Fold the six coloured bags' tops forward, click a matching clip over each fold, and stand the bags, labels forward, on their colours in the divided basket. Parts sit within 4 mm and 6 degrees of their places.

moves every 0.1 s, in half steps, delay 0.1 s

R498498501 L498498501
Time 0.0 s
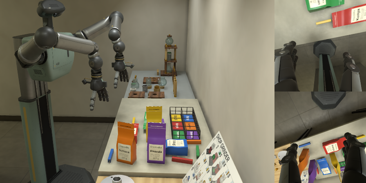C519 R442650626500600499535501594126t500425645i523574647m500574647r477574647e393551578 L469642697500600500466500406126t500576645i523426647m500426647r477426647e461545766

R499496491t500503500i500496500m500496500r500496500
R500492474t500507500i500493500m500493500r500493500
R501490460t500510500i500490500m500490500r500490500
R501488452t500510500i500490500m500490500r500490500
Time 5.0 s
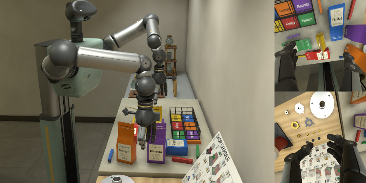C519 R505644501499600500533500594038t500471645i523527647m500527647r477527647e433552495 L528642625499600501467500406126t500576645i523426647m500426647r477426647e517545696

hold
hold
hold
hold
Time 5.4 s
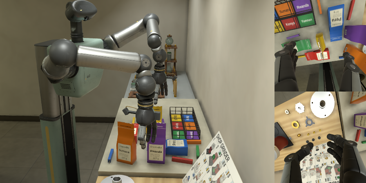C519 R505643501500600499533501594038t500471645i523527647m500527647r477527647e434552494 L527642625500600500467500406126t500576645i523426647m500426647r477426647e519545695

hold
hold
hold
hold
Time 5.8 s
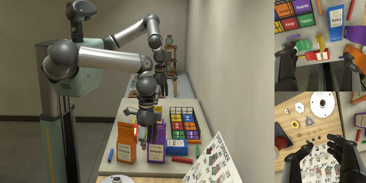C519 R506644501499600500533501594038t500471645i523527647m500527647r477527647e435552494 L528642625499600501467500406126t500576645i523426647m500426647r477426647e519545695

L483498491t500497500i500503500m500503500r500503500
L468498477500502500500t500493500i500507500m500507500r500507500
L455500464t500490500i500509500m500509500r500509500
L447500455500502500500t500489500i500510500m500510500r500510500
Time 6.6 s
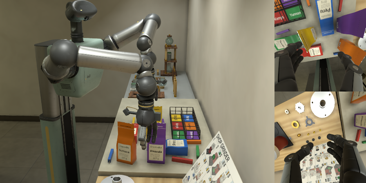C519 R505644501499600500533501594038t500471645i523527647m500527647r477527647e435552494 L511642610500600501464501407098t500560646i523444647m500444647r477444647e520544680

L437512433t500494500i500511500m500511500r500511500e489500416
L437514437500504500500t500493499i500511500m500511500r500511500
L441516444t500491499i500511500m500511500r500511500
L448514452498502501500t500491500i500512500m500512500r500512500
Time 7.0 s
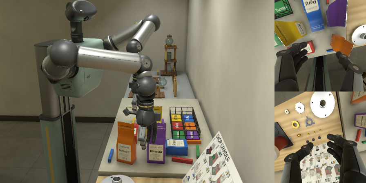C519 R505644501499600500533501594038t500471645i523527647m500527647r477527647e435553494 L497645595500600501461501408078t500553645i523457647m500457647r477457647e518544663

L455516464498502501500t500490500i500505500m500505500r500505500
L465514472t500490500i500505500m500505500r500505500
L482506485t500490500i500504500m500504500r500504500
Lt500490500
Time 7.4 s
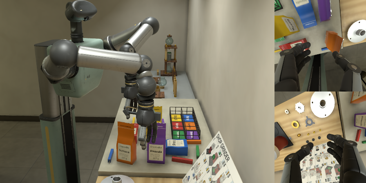C519 R506644501499600500533501594038t500471645i523527647m500527647r477527647e435552494 L489649587500600500460500408060t500543645i523465647m500465647r477465647e515547651

Lt500496499i500503499m500503499r500503499
L498500504t500483496i500510498m500510498r500510498
L496502500t500498500i500502500m500502500r500502500
L490516487t500497501i500503501m500503501r500503501
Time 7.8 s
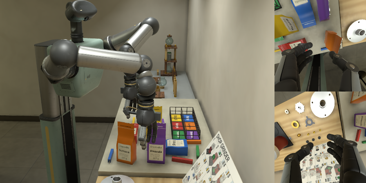C519 R506643501499600500533501594038t500471645i523527647m500527647r477527647e435552494 L489649587500600500460500408041t500531644i523472646m500472646r477472646e515547650

L483528475497502499500t500500501i500499501m500499501r500499501
L482532469t500491498i500504499m500504499r500504499
L484526470t500499500i500501500m500501500r500501500
L483518468t500498500i500502500m500502500r500502500
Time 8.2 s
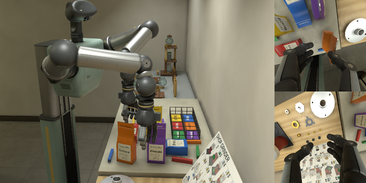C519 R505644501499600500533501594038t500471645i523527647m500527647r477527647e435552494 L486655581500600499459499409037t500528644i523474646m500474646r477474646e514550644

L481512467t500501501i500499500m500499500r500499500
L482518469i500499500m500499500r500499500
L485526474
L491532485
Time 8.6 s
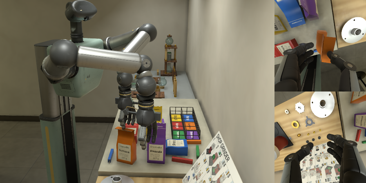C519 R505644501500600500533501594038t500471645i523527647m500527647r477527647e435552494 L482659574500600499459499409037t500528645i523473646m500473646r477473646e511554636

L497534495
L501532506
L506526518
L505516520
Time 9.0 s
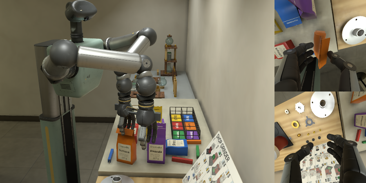C519 R506644501499600500533501594038t500471645i523527647m500527647r477527647e435552494 L482666573500600499459499409038t500529645i523473646m500473646r477473646e511559633

L506508518
hold
hold
L498498504
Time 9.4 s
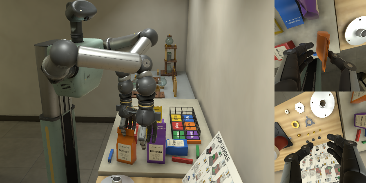C519 R505644501499600500533501594038t500471645i523527647m500527647r477527647e435552494 L483668575500600499459499409038t500529645i523473646m500473646r477473646e513560634

hold
L498494501t500502500i500498500m500498500r500498500
L498474492t500505500i500494500m500494500r500494500
L503450486500496500500t500509500i500491500m500491500r500491500
L531434493500484500500t500511500i500489500m500489500r500489500
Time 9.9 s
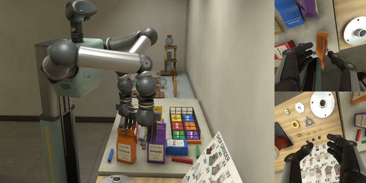C519 R506644501499600500533501594038t500471645i523527647m500527647r477527647e435552494 L483664574500600499459499409043t500531645i523470646m500470646r477470646e512559634

L565428508500470500500t500512500i500489500m500489500r500489500
L594428521500456500500t500513500i500488500m500488500r500488500e516462558
L612430529500446500500t500513500i500488500m500488500r500488500
L620438533500438500500t500513500i500488500m500488500r500488500
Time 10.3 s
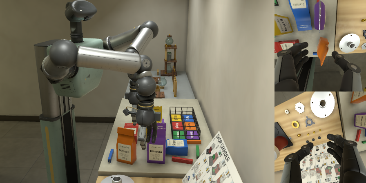C519 R506644501499600500533501594038t500471645i523527647m500527647r477527647e435552494 L499649576500600499484499401070t500544645i523457647m500457647r477457647e514551643

L619454539500434500500t500513500i500488500m500488500r500488500e512482551
L622480544500428500500t500513500i500488500m500488500r500488500e509488543
L615508545500426500500t500512500i500489500m500489500r500489500e518512534
L607540551500422500500t500512500i500489500m500489500r500489500e529542529
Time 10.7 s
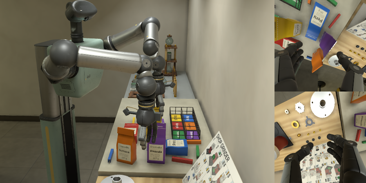C519 R505644501500600500533501594038t500471645i523527647m500527647r477527647e435553494 L525642584500600499535499406099t500559645i523442647m500442647r477442647e517547655

L594568553500424500500t500510501i500489500m500489500r500489500e534560526
L589584559500426500500t500509500i500491500m500491500r500491500
L584586559499428498500t500507500
L586588563499432498500t500504499
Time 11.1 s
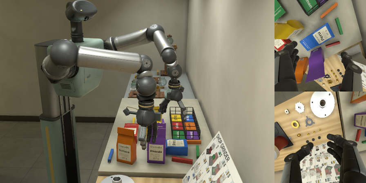C519 R506644501499600500533501594038t500471645i523527647m500527647r477527647e434552494 L546657595500600499580500439124t500571646i523429647m500429647r477429647e523557662

L586586563499438498500
L587584565500442500500
L582578560500450500500
L568570552499464498500
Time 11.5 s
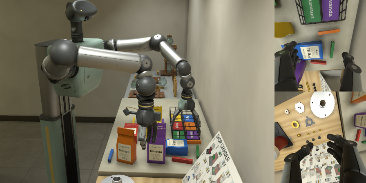C519 R506644501500600500533501594038t500471645i523527647m500527647r477527647e434552494 L565676608499600499598500481126t500573645i523428647m500428647r477428647e528573667

L549552539499478498500
L525526522
L507508508
L497498499501500497500
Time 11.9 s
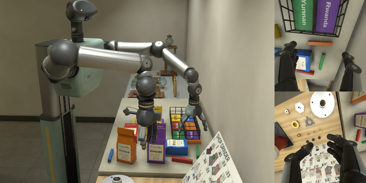C519 R506644501499600500533501594038t500471645i523527647m500527647r477527647e434552494 L574685615500600499600500495126t500573645i523428647m500428647r477428647e529582667

hold
L498498501500500500500
hold
hold
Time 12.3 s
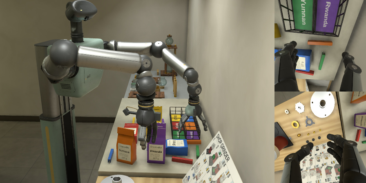C519 R505644501499600500533501594038t500471645i523527647m500527647r477527647e434552494 L574685614500600500600500496126t500573645i523428647m500428647r477428647e529582666

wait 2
L497496502
L495496503
L496496505
hold
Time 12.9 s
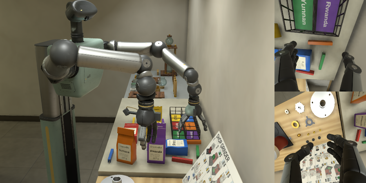C519 R506644501499600500533501594038t500471645i523527647m500527647r477527647e434552494 L574685614500600500600500496126t500573645i523428647m500428647r477428647e529582667

hold
hold
L498528504
L499556505
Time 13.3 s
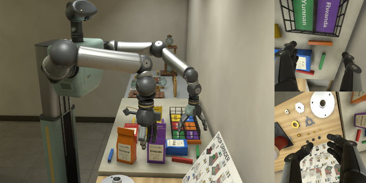C519 R506644501499600500533501594038t500471645i523527647m500527647r477527647e434552494 L574685614500600500600500496126t500573645i523428647m500428647r477428647e529582667

L498568508
L499562505
L499550505
L498532504
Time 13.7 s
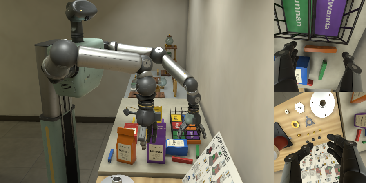C519 R506644501499600500533501594038t500471645i523527647m500527647r477527647e434552494 L574700615500600500600500496126t500573645i523428647m500428647r477428647e528590664

L498514504
hold
hold
hold
L498502501502500499500t500498500i500501500m500501500r500501500
